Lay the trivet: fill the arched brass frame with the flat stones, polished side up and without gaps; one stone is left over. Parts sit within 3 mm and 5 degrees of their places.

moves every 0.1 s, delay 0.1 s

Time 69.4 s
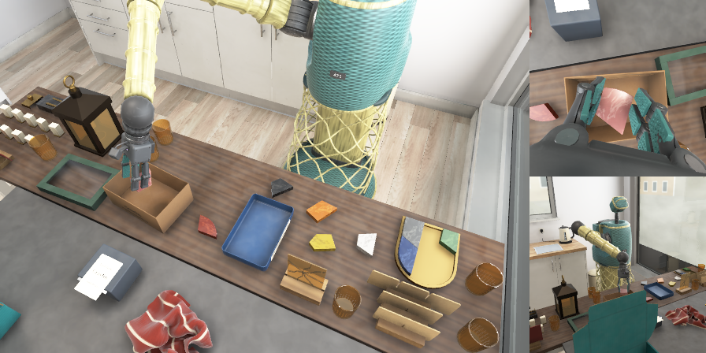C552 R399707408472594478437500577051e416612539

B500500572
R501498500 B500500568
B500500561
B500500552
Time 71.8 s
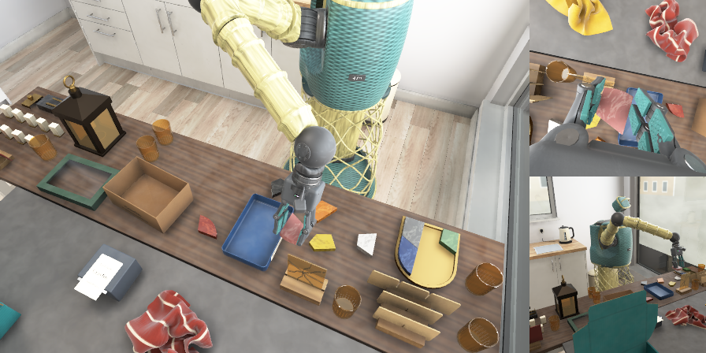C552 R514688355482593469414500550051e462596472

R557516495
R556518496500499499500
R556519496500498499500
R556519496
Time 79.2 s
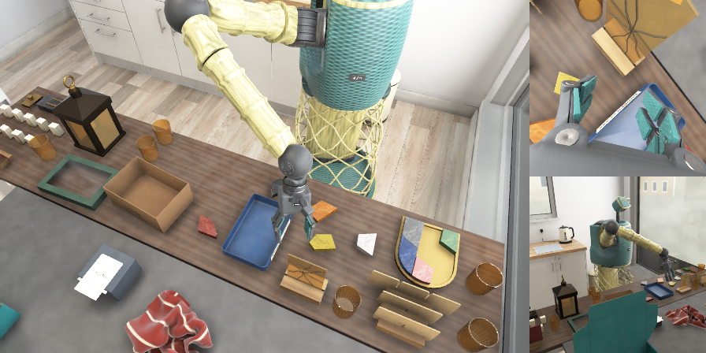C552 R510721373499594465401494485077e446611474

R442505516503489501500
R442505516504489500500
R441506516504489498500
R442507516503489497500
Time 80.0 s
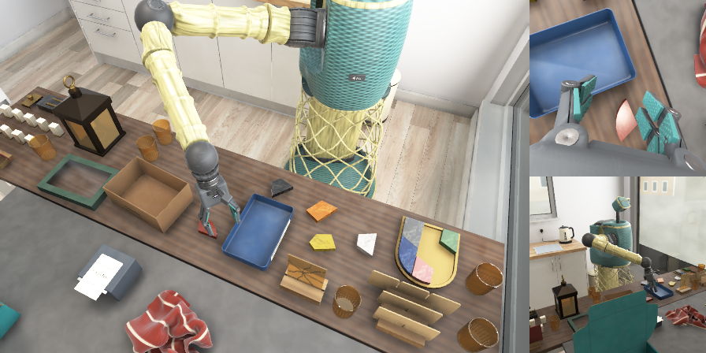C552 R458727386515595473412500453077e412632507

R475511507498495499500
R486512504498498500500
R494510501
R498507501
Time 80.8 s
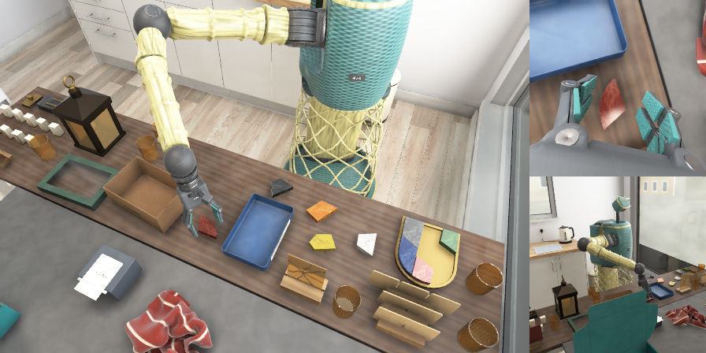C552 R447734389518594471415500447077e406641516

hold
hold
hold
R501504500500500501487
R501510500500501501500
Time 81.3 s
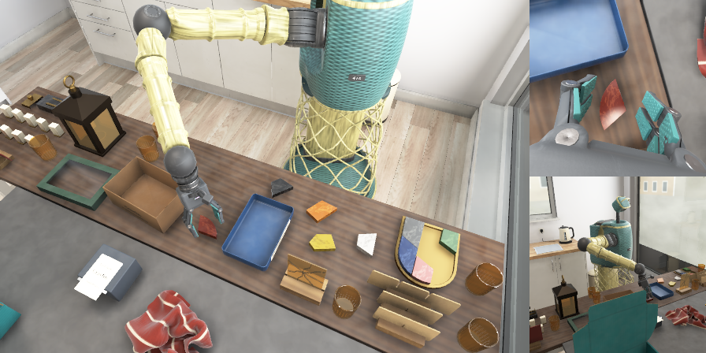C552 R447735388519594471415500447077e407641515

R500512500
R500510500
R501507500
R501505500
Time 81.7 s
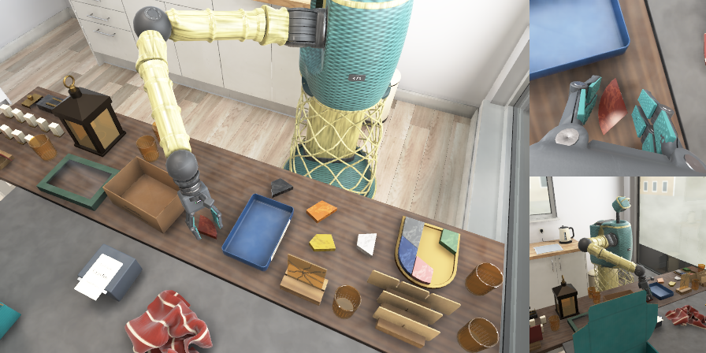C552 R447739388518594471415500447064e407642514

hold
hold
R500499501500500500460
R501499501500500500460
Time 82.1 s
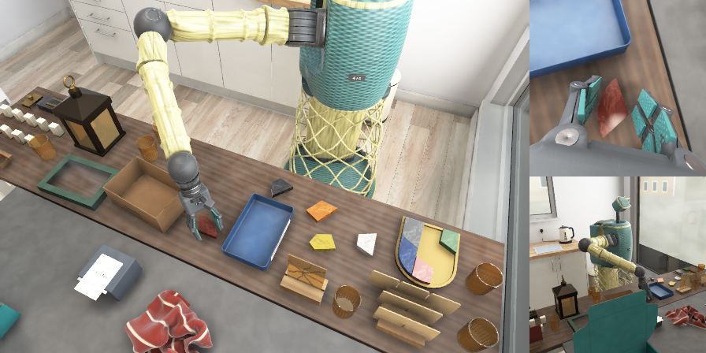C552 R447741388518594471415500447064e407642513

R501499500500500500460
R501500500500500500490
R501499500500500500490
R501499500500500500490
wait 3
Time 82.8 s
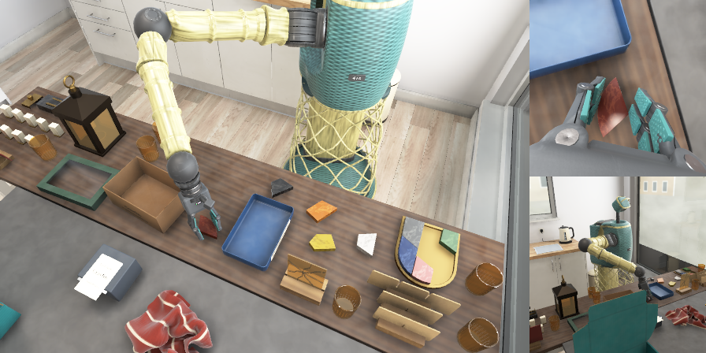C552 R447741388518594471415500447052e407642514

hold
R500493500
R501485500
R503472500
R508463499500502500500
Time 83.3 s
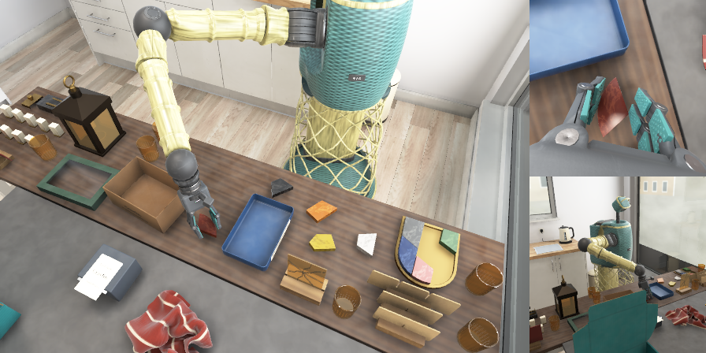C552 R447736388518594471415500447052e407642514

R520466496500505500500
R534474492500509501500
R546483488501513501500
R556489486501515500500
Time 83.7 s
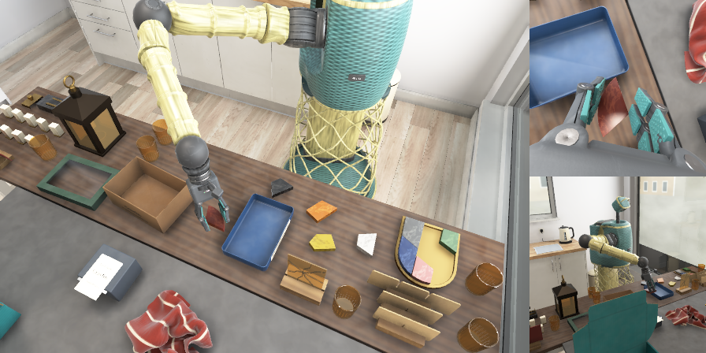C552 R458723386514594469410499457052e409635513

R560493486500516500500
R560494486499517500500
R560494486500517500500
R560494485500516500500
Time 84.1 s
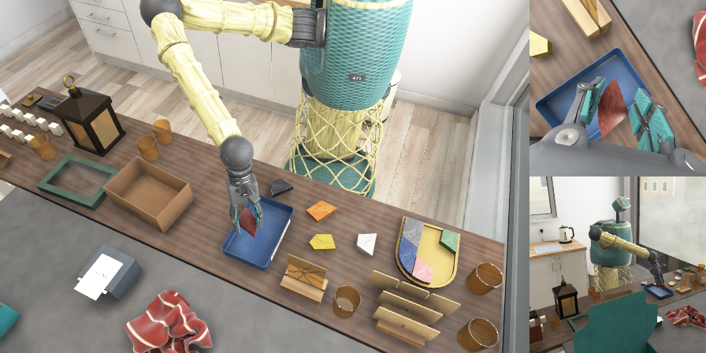C552 R484721380506594467402499481052e422621497

R560495485500516500500
R560495485500517499500
R560496486500517500500
R560496486500516500500
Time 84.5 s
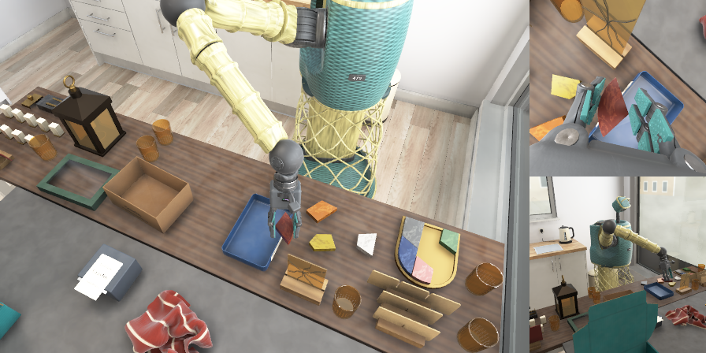C552 R511719374498594466400500506052e443609479

R560496485499516500500
R559497485499517500500
R559500486500517500500
R559500486500516500500
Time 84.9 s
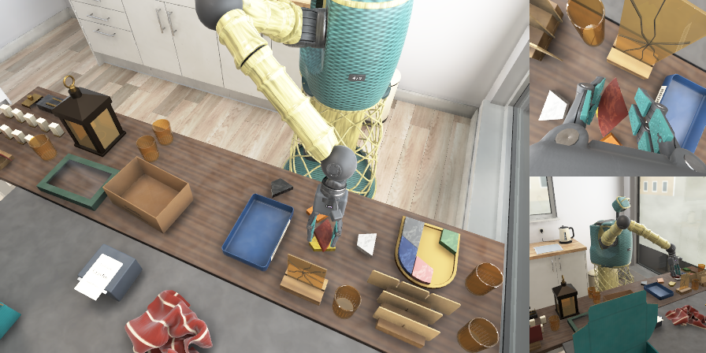C552 R537718368489594468405499531052e469602463

R559501485500516500500
R560502485499516500500
R559503485499516500500
R559503486500516500500
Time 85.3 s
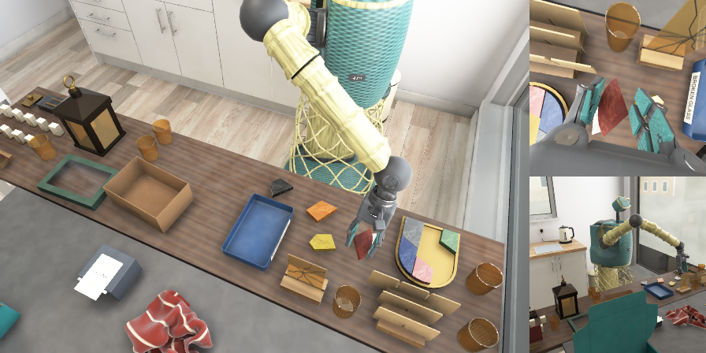C552 R564719362481594471416499554052e496603451

R559504486500517500500
R559506485499517500500
R559507485499516500500
R557508486499515500500
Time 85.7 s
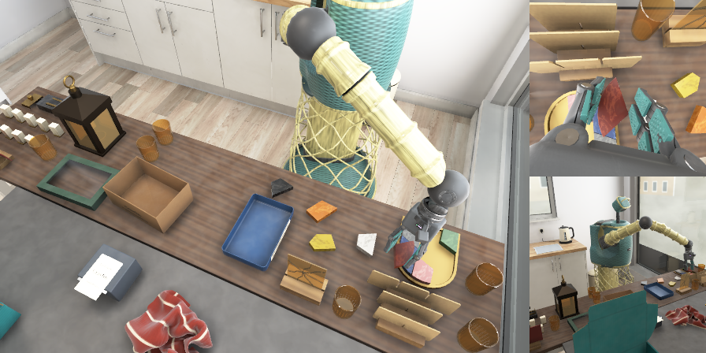C552 R591721356474594478433499574052e523610442

R552508488499514500500
R544508489499512500500
R533510491499509500500
R523513494500506500500
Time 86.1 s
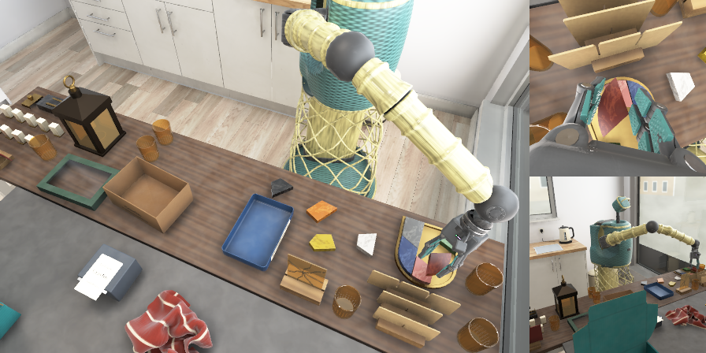C552 R613725351470594483449499586052e547623438

R513513497500504500500
R506511499
R502508500
R500504500
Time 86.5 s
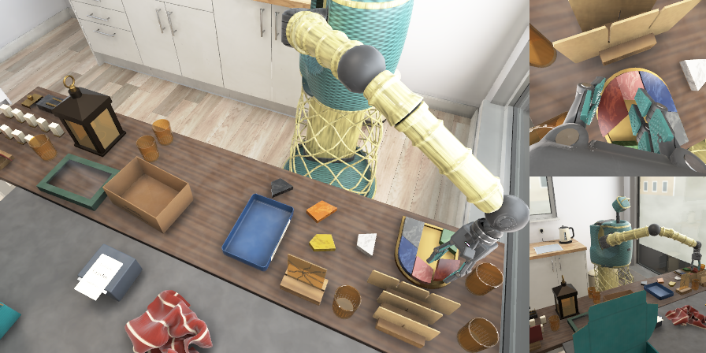C552 R618731350469594485454499589052e556631437

R500502500
R500502500
R499501500
hold
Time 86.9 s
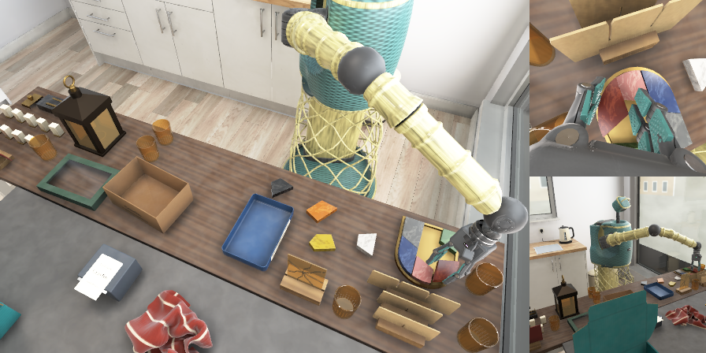C552 R618732350469594485453499588052e556632437

R499500500
hold
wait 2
R500499501
R500499502499500499500
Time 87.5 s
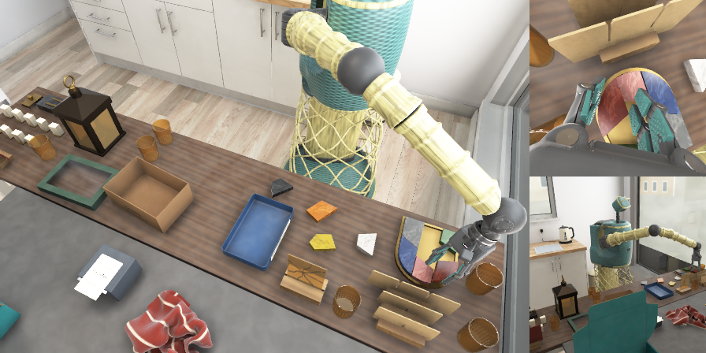C552 R618732350469594485453499588052e556632437

R500501501
R501502501
R502504500
R501504500
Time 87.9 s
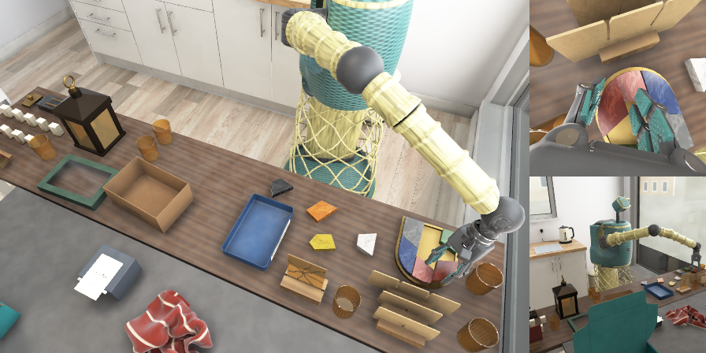C552 R618733350470594484453500589052e555632437

R500504501
R500504501
R500505500
R500505500
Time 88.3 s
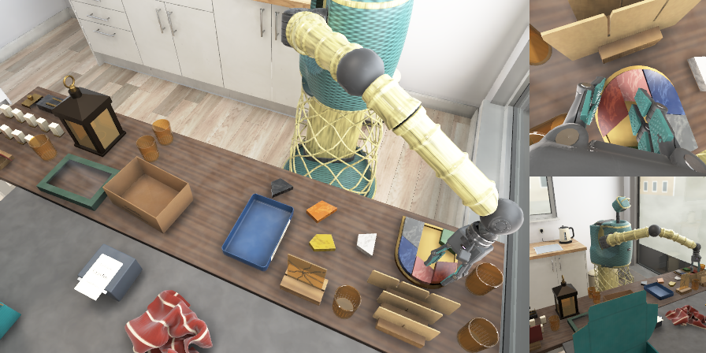C552 R618735350470594484453500588052e555633436

R500504500
R500502500
R501502500
R501502500
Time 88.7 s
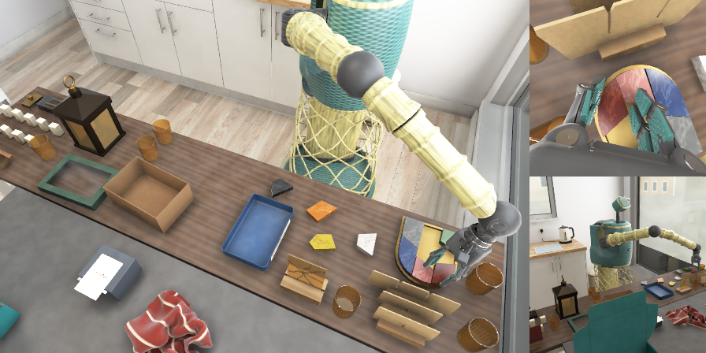C552 R618737350470594484453500588052e556635436

R500503500
R500503500
hold
hold
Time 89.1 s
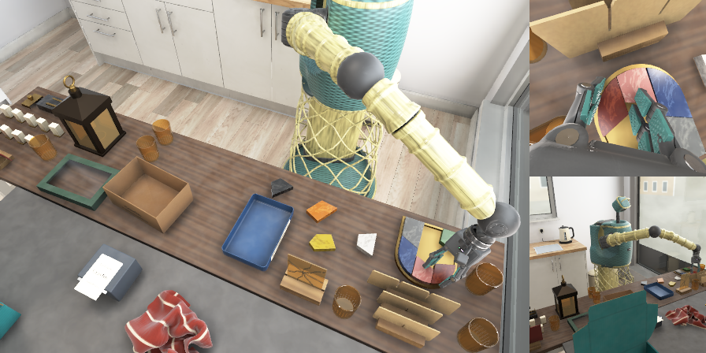C552 R618738350470594484453500588052e556635436

hold
hold
R500500500
hold
hold
hold
R500499500
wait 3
R500500500500500500510
R500500500500500500509
hold
hold
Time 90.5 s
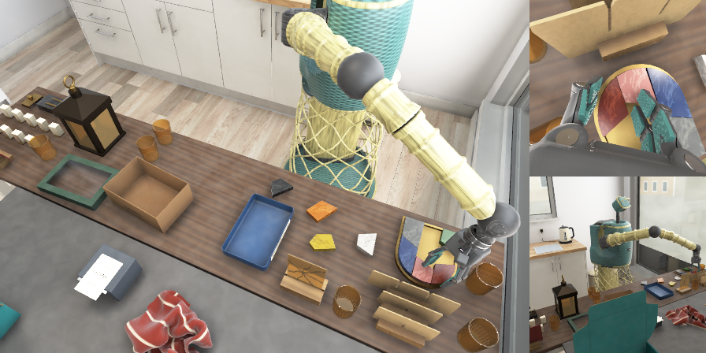C552 R618738350470594484453500588061e556636436

hold
hold
R500494501
R499487501500500500514
R494480504500497499500
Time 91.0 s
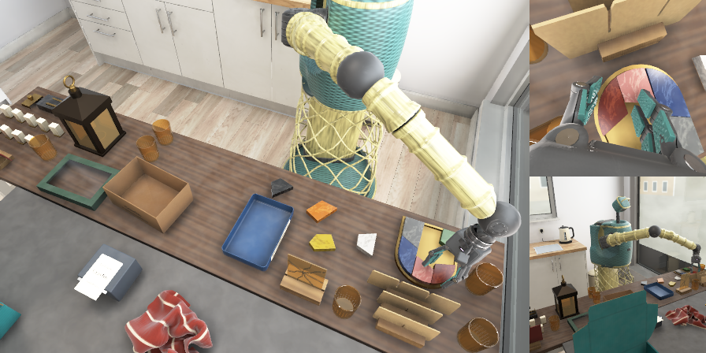C552 R618737350470594484453500588061e556635436

R487477508500493499500
R474481513500489499500
R464489519501484498500
R454494523500479498500
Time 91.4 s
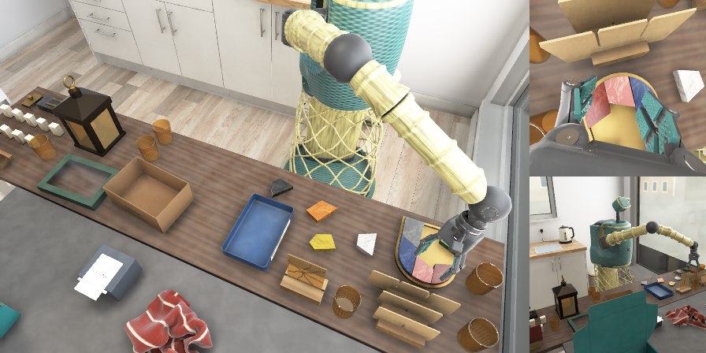C552 R609729354473594480442501581075e546624438

R447496527499475498500
R445498529500475499500
R447501528501476501500
R455505524501479502500
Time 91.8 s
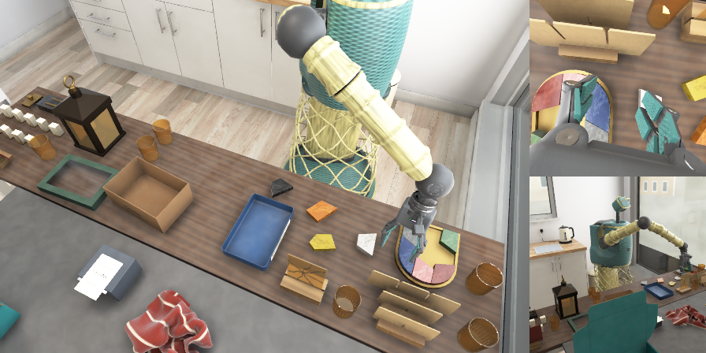C552 R586727365484594471417503555075e518610443

R464508519501484502500
R476510513500489502500
R486513507500494501500
R494511503500497501500
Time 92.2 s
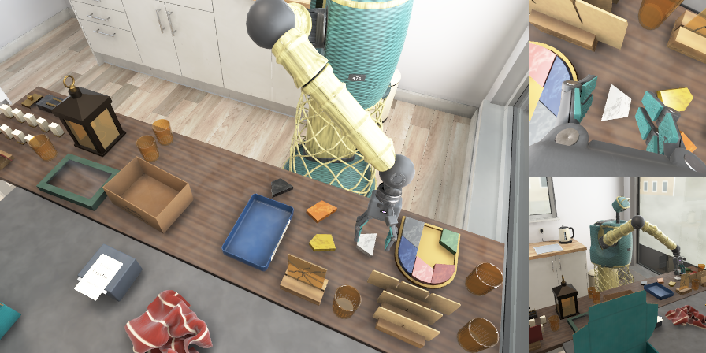C552 R572731372489594468406501535075e500606448

R498508501
R500505501
hold
R500501500
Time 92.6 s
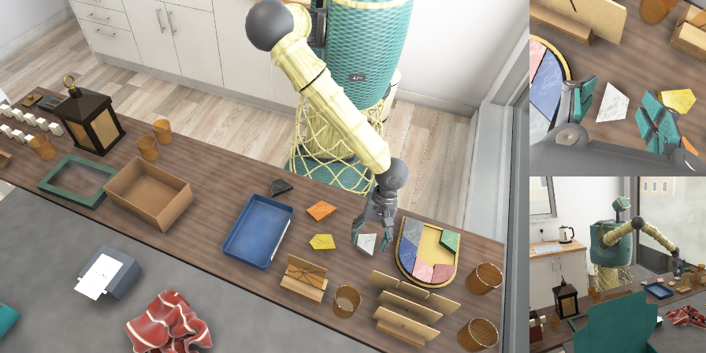C552 R571734373488594467406500533075e499607447

hold
hold
hold
R499505500500501500487
R498510499
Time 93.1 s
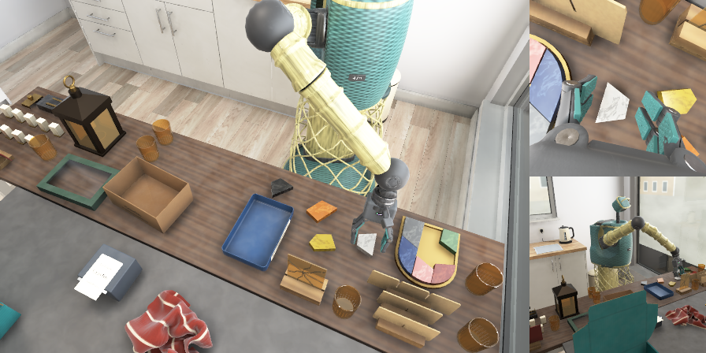C552 R571735373488594468406500534075e499607447

R498512499501501499500
R499510499e503504497
R499507500e505501498
R501504500e503501499
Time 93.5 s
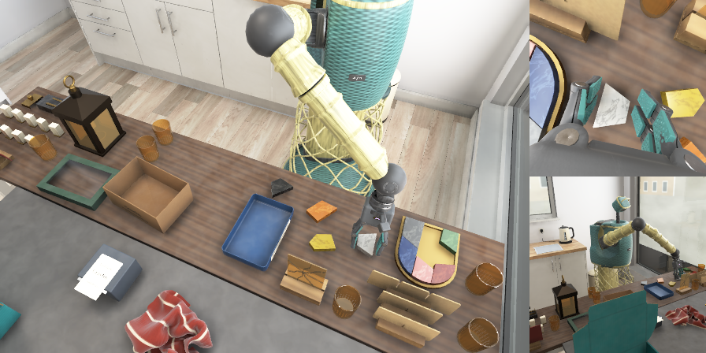C552 R570739372489594469406500535062e500610446

R500502500e500502499
Re499502499
hold
R501500501499500500460
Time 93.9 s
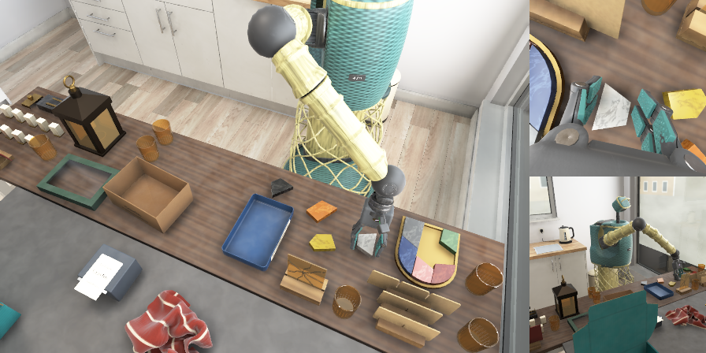C552 R570741372489594469406500535062e500610445

R501500500499500500460
R500500500500500500460
R500500500500500500490
R500500500500500500490
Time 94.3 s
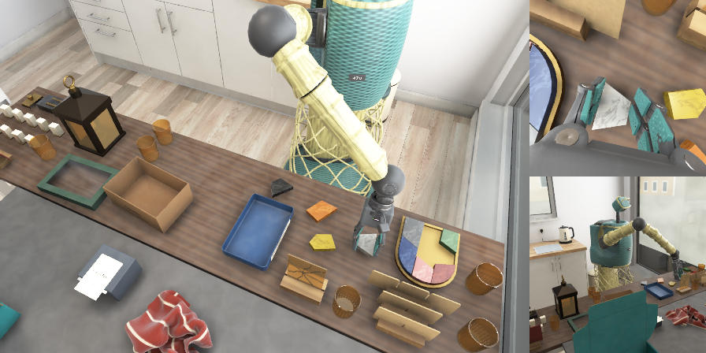C552 R570741372489594468406501535051e501610445

R500500500500500500490
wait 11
R500494500
R501486500500499500500
R505479500500494500500
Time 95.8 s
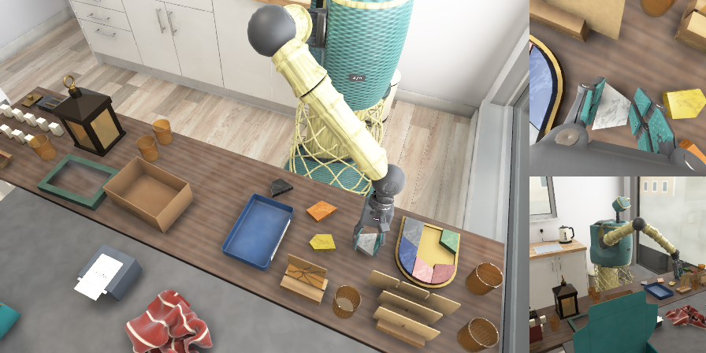C552 R570739372489594468406501535051e500610445

R509476499500488500500
R515481498500479500500
R521489498500471500500
R524494497500466500500
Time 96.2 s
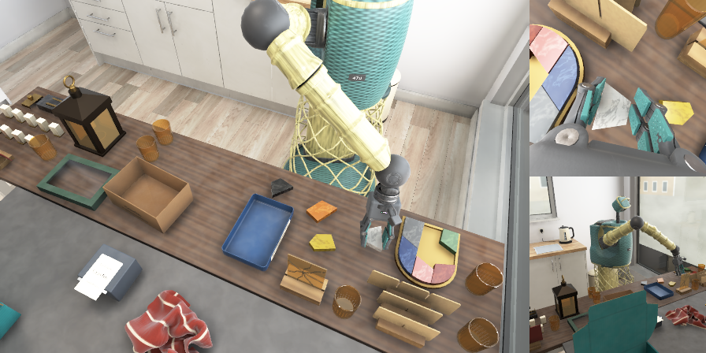C552 R575731372496594466401500511051e497607448

R525494497500464500500
R526494497500464499500
R526495498500464499500
R525496498500464499500
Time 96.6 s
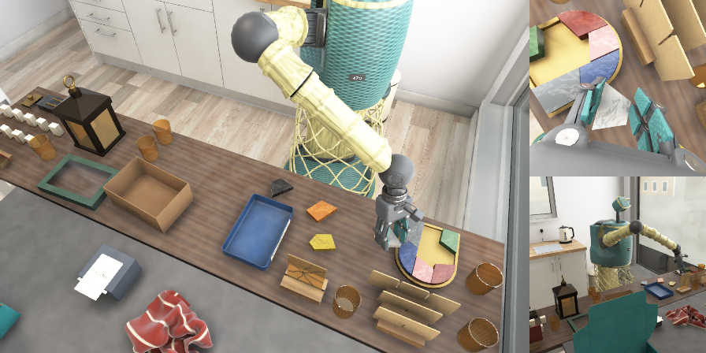C552 R586728371514594469409500458051e490614446

R525496497500464499500
R525497497500464500500
R525497497500464500500
R525498498500464499500
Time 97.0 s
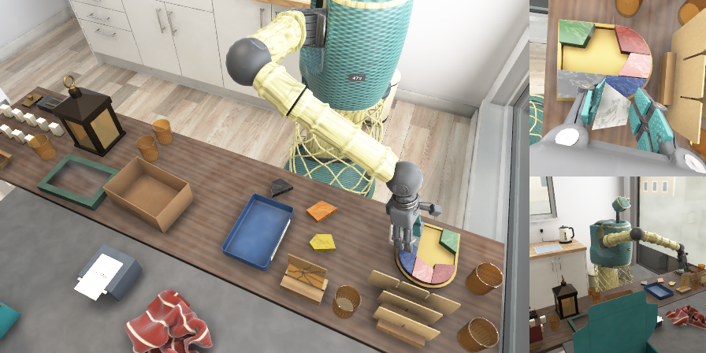C552 R598727370528594482445500416051e486628441

R525498498500463499500
R524499498500463500500
R525499498500464500500
R526499498499464500500
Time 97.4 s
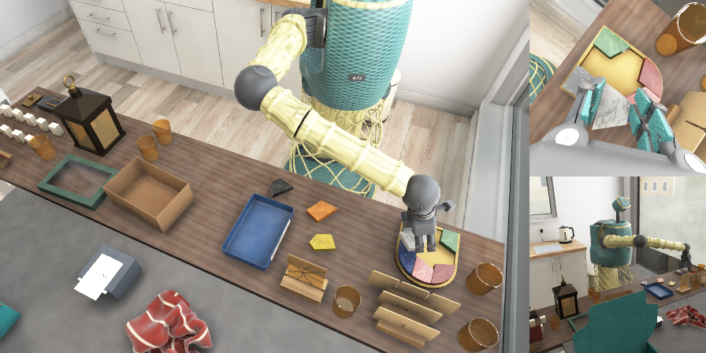C552 R608727369534594500498501400051e490643436

R525500498499464500500
R524501498500464500500
R524501498500464500500
R524501498499465500500
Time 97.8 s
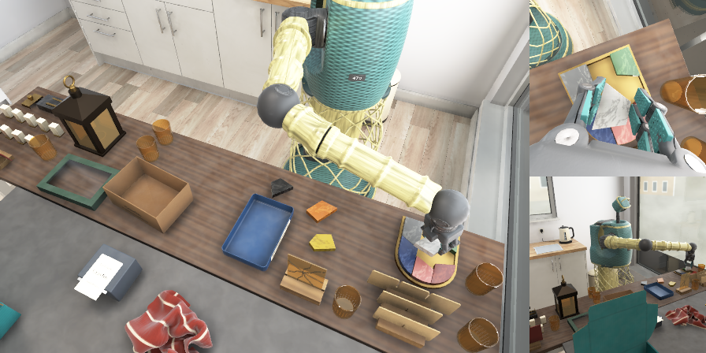C552 R619727369529594518551501414051e505654430

R523502498499467500500
R519504498500472500500
R514507499500479500500
R508507499499487500500
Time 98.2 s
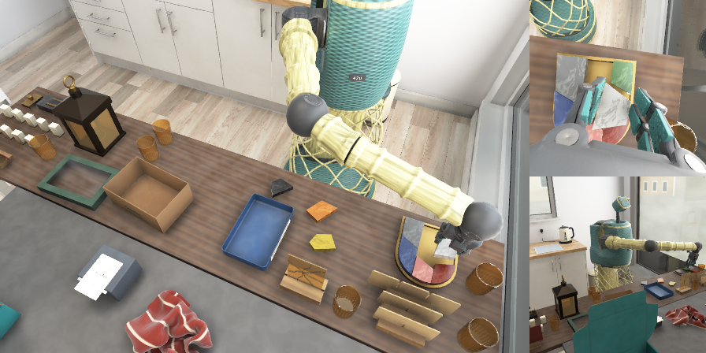C552 R628728368518594530584501446051e524661428

R504506500499493500500
R502506500
R501505500
R500503500
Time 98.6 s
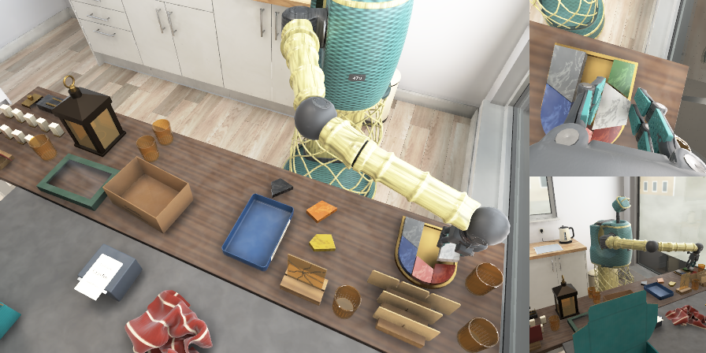C552 R630731368515594531589500454051e530663428

R500502501
hold
R500501500
hold
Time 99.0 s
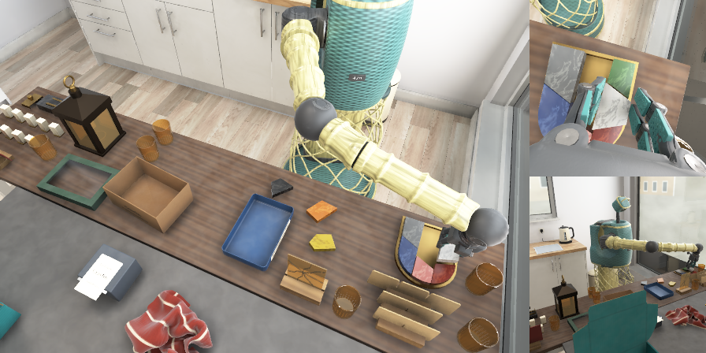C552 R630732368516594530589500454051e530664428

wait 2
R500500501
R499501502
R498503502
R499504501
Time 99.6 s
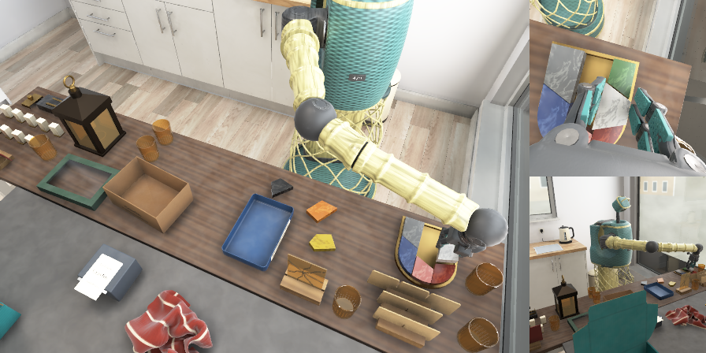C552 R630733368515594530589500454051e529664428

R500504500
R500504500
R500504500
R500504500
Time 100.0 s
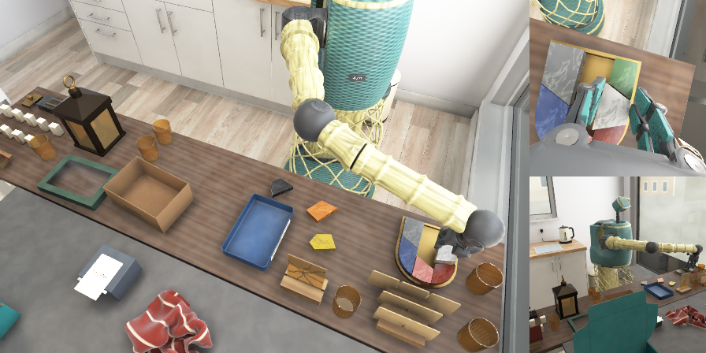C552 R630735369515594531589500454051e529665428

R500505500
R500505500
R501503499
R503502499
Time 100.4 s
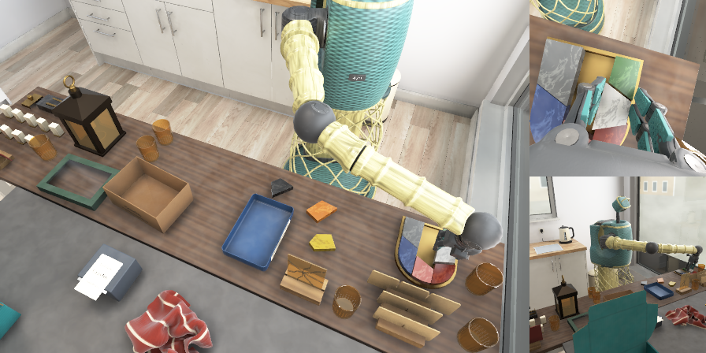C552 R630738368516594530589500454051e529667428

R504502499
R502503500
R500503500
R500502500
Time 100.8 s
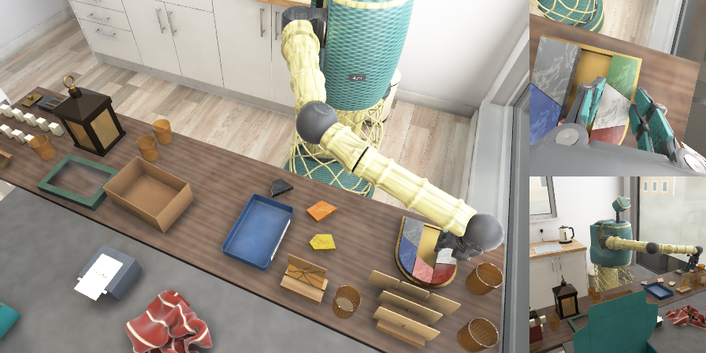C552 R631739368515594530589500454051e531667428

R500502500
R500502500500499500500
hold
R500502500500500500500
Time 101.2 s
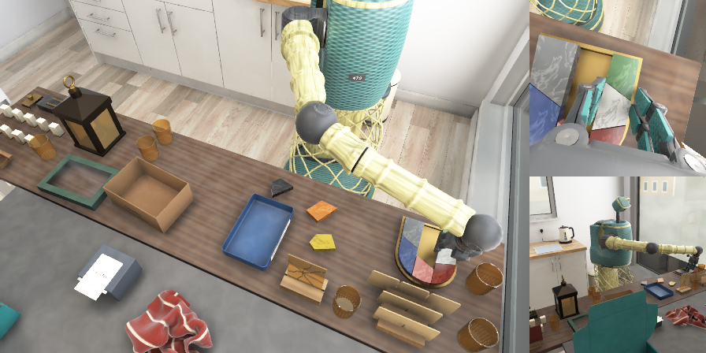C552 R631739368516594530589500454051e531668428

hold
hold
R500500500
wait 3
R500500500500500500510
R500500500500500500509
hold
